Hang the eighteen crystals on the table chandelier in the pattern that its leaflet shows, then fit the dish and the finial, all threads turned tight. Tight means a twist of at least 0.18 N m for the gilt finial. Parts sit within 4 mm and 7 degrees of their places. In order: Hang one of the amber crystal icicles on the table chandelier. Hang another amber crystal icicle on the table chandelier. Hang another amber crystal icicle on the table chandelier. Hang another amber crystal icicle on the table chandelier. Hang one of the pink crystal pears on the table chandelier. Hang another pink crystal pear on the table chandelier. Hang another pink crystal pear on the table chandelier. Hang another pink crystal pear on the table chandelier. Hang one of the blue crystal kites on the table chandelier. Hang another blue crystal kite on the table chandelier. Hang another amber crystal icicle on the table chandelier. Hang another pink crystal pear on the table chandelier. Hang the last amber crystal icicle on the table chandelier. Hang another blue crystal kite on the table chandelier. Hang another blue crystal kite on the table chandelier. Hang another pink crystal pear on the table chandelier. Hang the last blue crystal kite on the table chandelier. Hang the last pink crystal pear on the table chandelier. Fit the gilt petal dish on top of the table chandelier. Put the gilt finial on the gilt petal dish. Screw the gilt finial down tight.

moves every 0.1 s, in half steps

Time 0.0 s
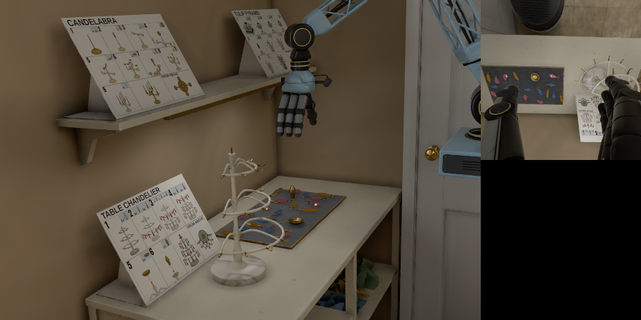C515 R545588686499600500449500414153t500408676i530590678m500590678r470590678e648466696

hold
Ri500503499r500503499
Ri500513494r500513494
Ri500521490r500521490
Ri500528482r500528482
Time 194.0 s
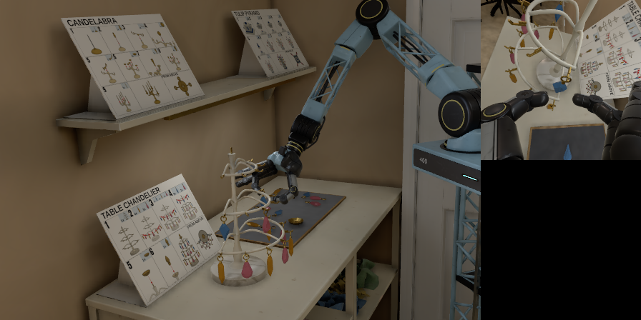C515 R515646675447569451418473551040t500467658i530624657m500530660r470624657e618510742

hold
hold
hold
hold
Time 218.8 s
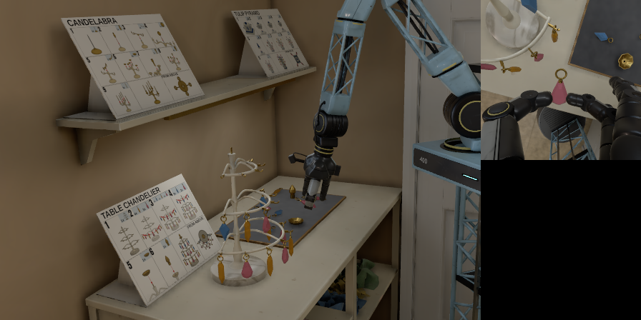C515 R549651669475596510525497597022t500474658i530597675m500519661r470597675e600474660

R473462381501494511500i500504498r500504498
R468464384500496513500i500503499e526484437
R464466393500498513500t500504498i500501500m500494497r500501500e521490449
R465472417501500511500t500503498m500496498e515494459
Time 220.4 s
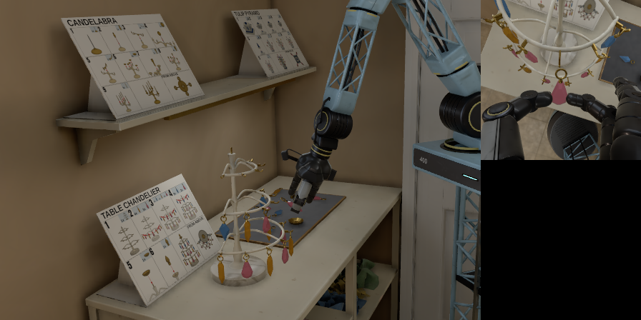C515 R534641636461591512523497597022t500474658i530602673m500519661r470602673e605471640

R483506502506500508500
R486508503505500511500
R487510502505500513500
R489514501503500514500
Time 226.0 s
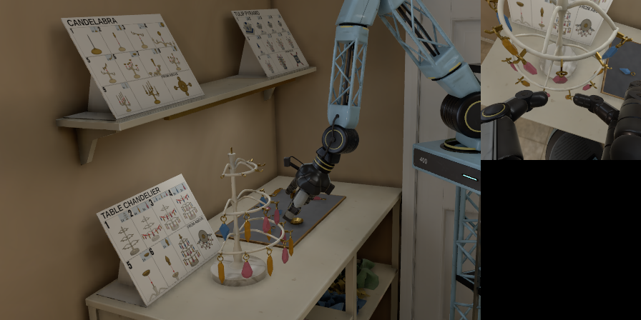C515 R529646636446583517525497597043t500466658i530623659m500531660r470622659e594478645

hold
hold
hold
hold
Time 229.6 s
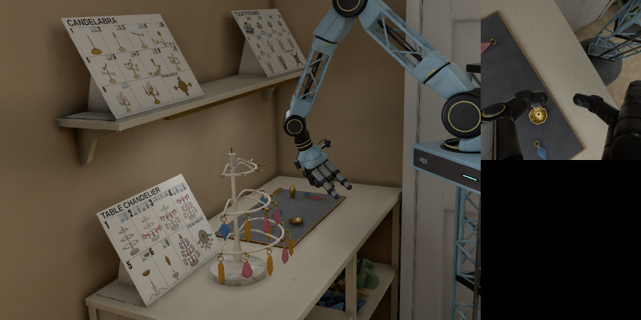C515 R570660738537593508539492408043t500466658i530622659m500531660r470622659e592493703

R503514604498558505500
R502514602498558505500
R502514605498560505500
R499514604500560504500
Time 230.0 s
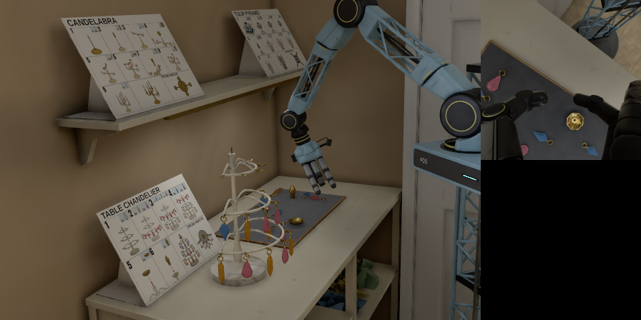C515 R570663759534594492498492400043t500466658i530622659m500531660r470622659e597502719

R496514603500560504500
R493512602501558506500
R491512601501558506500
R488514600502560504500
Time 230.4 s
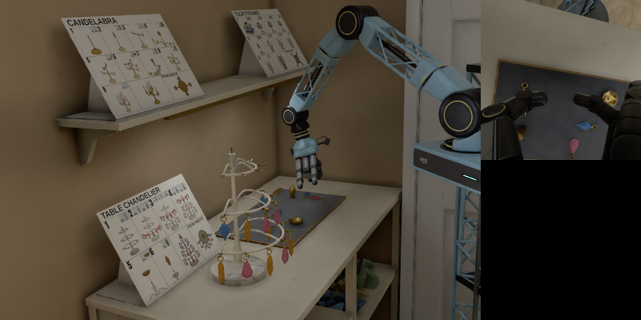C515 R568665780524595479457491410043t500466658i530622659m500531660r470622659e601512733

R485514598502560504500
R480514598502560504500
R479514596502560504500
R475516591502562504500
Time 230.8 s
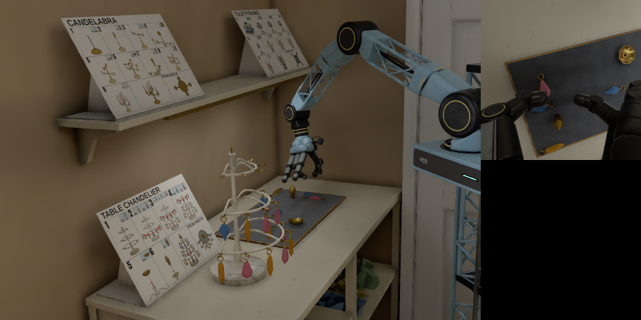C515 R564668800512595472423491437043t500466658i530622659m500531660r470622659e603526744

R471516589504562503500
R469516585503562501500
R467518580501562502500
R461520574501562502500
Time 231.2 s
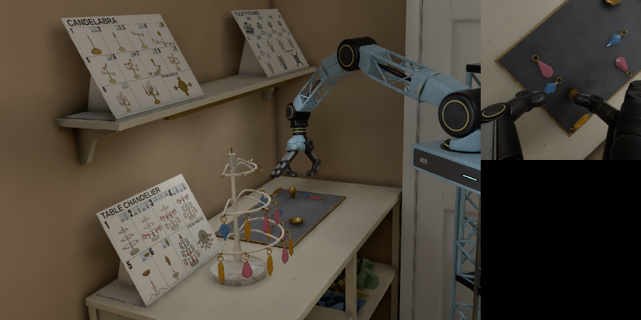C515 R557671817498595470403491476043t500466658i530622659m500531660r470622659e605540752

R459520570501562502500
R456522563501562502500
R452524556499562503500
R450526548499562503500
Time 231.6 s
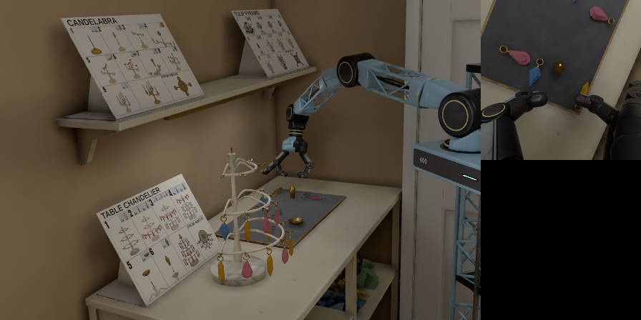C515 R548676830485595472403490520043t500466658i530622659m500531660r470622659e605555757

R447530541498562501500
R443534529499562503500
R442536518497560504500
R448534508498554505500
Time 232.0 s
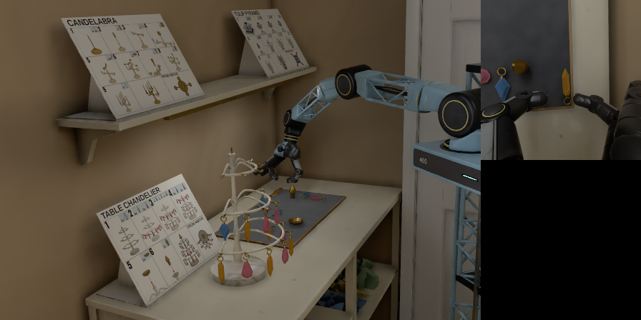C515 R537682836473594479420491560043t500466658i530622659m500531660r470622659e604566758

R455530500498546505500
R469522496499532503500
R481512494501518502500
R491506496501508502500
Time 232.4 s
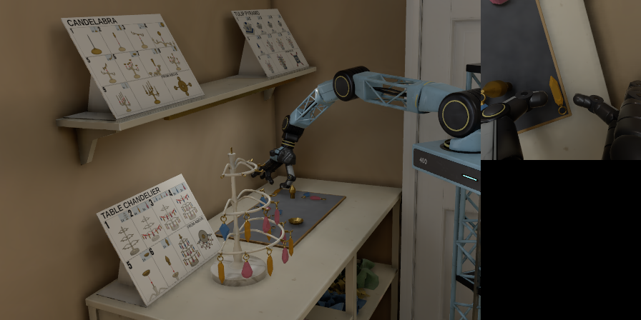C515 R531687836468593484434490574043t500466658i530622659m500531660r470622659e601567757

Ri500502498
hold
hold
R499506494t500505500i500504496m500496500r500502498
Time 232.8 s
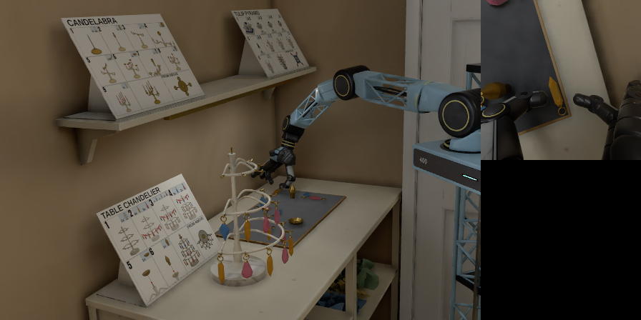C515 R531687836467593485435489575043t500466658i530621660m500531660r470622659e602567757

R499514489t500506500i500504496m500495500
R500520487502502499500m500495500
R502522490t500504500m500495500r500503497
R500522496t500503500
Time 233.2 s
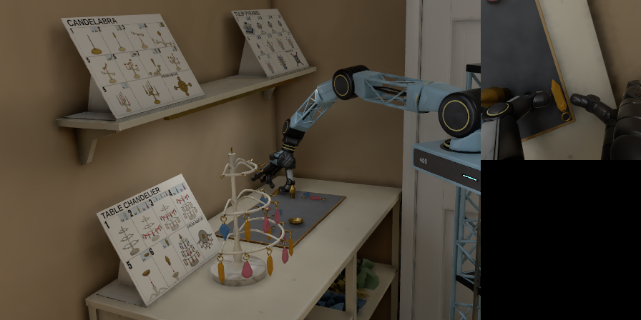C515 R531691834467593486435489575031t500471658i530621660m500526660r470621660e601566756

R501522497t500498500m500499500
R499516498t500501499i500503498m500496498r500502498
R501510497t500499500i500504496m500499500r500504497
R501508497m500499500
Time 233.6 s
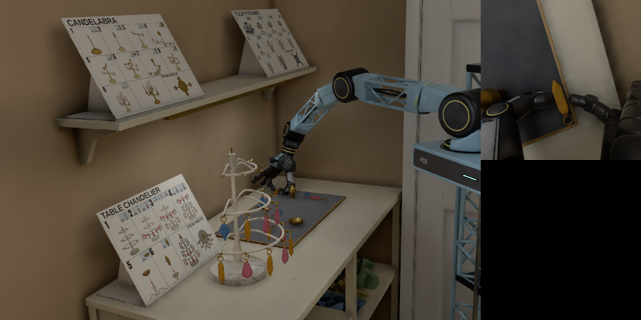C515 R531693833467593485435489575027t500473656i530623659m500523659r470622660e601569756

Rt500502500i500499500m500496499r500502498
R500506500t500504500i500492506m500492497r500496503
Rt500501502i500501499m500501501r500501499
Rm500501502
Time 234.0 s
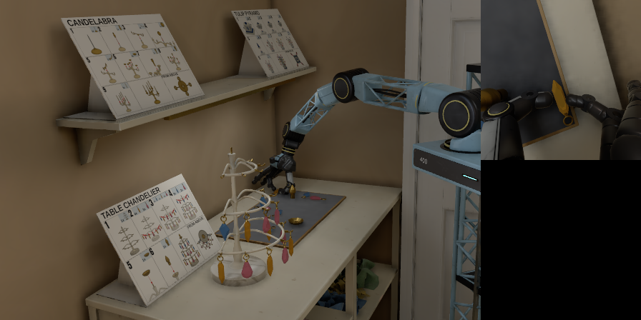C515 R531693833468593485435489575022t500475656i530620660m500520659r470622659e601569756

Rt500502502m500499502
Rt500504502m500496501
Rt500504501m500495500
Rt500504501m500495500
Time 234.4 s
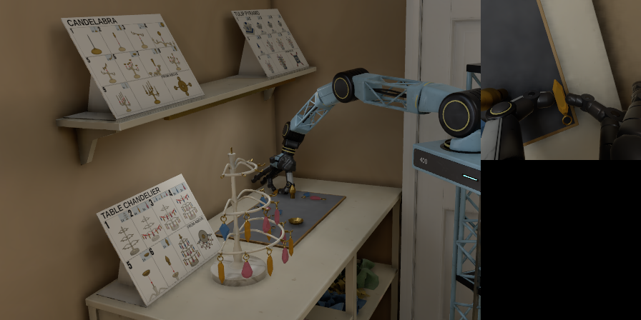C515 R531693833468593485435489575016t500478657i530624657m500517660r470624657e601569756

Rt500504501m500495500
Rm500495500
Rt500500501m500498500
Rt500500499i500499501m500497498r500499501
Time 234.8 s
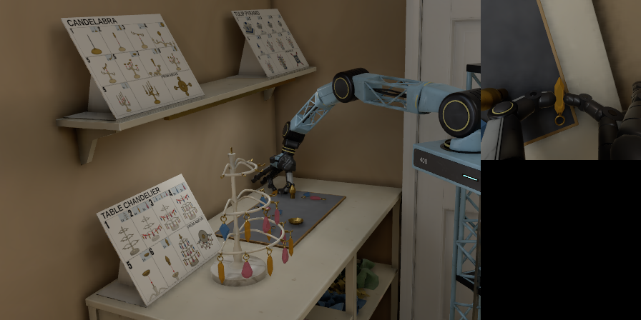C515 R531693833468593485435489575012t500479657i530624657m500514661r470624657e601569756

Rt500502498i500496504m500493495r500493506
Rt500504498i500493506m500491495
Ri500492506r500492506
Rt500505499i500492506m500491496r500492506
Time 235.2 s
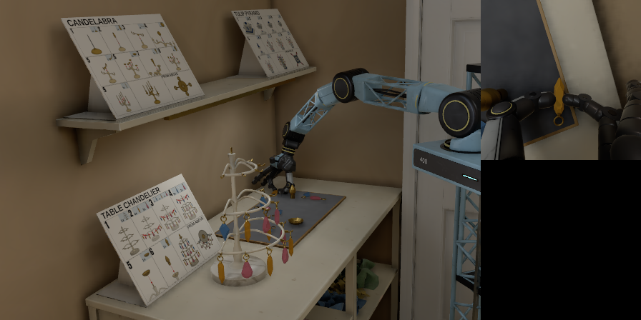C515 R531693833468593485435489575010t500479657i530617663m500513659r470616664e601569756

Ri500492506r500492506
Rt500506498i500492505r500492505
Ri500492505r500492505
Ri500492505r500492505
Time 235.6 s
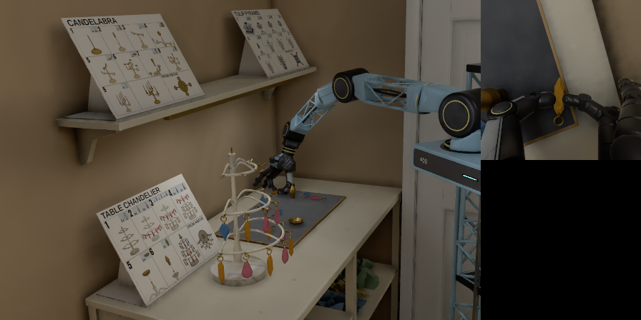C515 R531693833468593486435489575010t500479657i530608669m500513660r470607670e601569756

Ri500492505r500492505
R500498500i500492505r500492504
R500488500i500491504r500495503
R499468498t500505498i500493503m500493496r500496502
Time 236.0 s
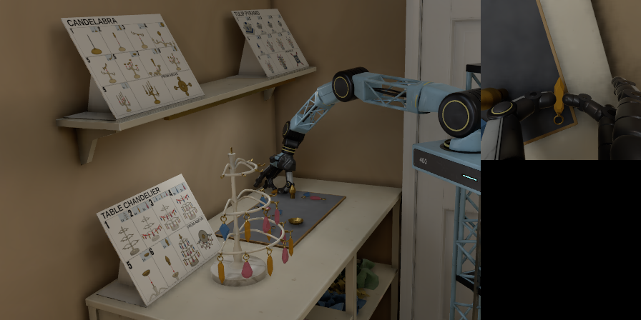C515 R531692834467593486435489575010t500480657i530598675m500513660r470599675e601568756

R499450494500496500500t500503499i500495502m500496498r500496502
R495438482501488497500i500501500m500497499r500499500
R496440462502478495500t500502499i500504499r500501499
R495446433505466493500i500505498m500496498r500503498
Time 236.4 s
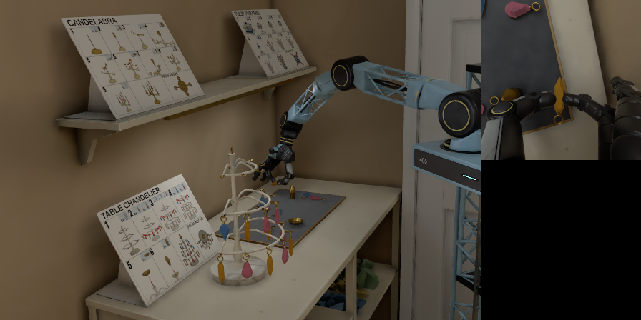C515 R530680828471594484427489568010t500480657i530599675m500513660r470598675e600557754

R500454408507458492500t500503499i500501499m500495498r500501499
R505464390509452491500t500504498i500498501m500494497r500499501
R508474384512448492500i500496501m500493497r500497501e470406441
R512482382512448492500t500505497i500497502m500492496r500497502
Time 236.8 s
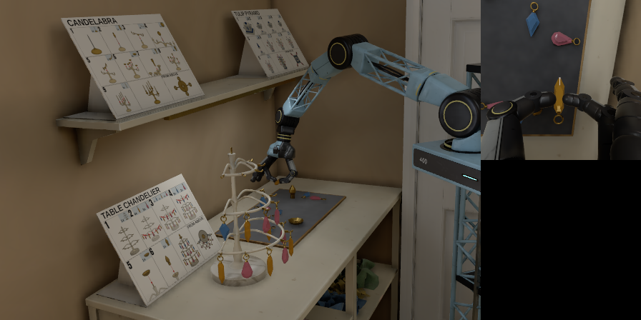C515 R531674806481597483408489539010t500480657i530597675m500512660r470597675e595537744

R514486381512448492500t500506497i500497501m500491495r500497501
R516486382512448494500
R516486382513448495500t500507497m500490495
R516486382513450495500
